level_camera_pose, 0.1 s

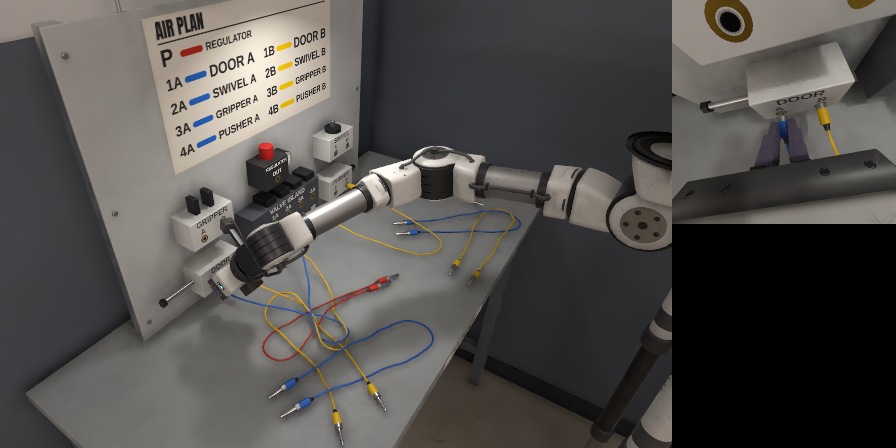R -231 666 725, -53 76 37, 57 0 82, 12. Base. Camera 1576, 0 57 82, 100 0 0
R442666431447576537557500582012 B500500500

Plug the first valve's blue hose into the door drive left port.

R440666433446575537557500582000
